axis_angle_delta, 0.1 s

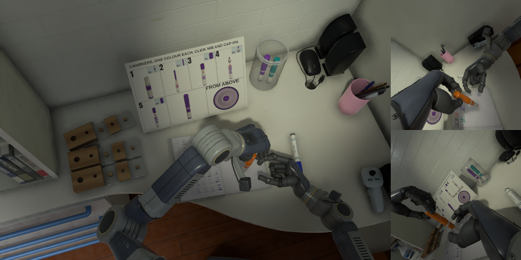R 447 -8 111, 0 100 1, 100 0 -3, 31, tips 15 24 125, 24 70 126, 7 70 126, -10 40 66, -22 39 59. L 462 35 187, 4 -4 -100, -51 86 -6, 11, tips 15 -33 124, 25 -60 126, 6 -59 125, -10 -43 56, -22 -41 51. Base. Camera 127 176 1132, 39 1 -92, 6 -100 1

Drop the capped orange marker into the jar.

right position: -2.4 0.0 2.3; rotation: 0.91 0.20 0.36 0.2; gripper: 3.1; thumb: 0.0 0.0 0.0; index: 0.0 0.1 0.0; ring: 0.0 0.0 0.0; little: 0.1 0.0 -0.1
left position: 0.0 0.0 0.9; rotation: -0.50 0.86 -0.01 0.1; gripper: 0.0; thumb: 0.2 -1.0 -0.3; index: -0.2 0.9 -0.3; middle: 0.0 0.1 0.0; ring: 0.0 0.0 0.0; little: 0.0 0.0 0.0
base: 0.0 0.0 0.0
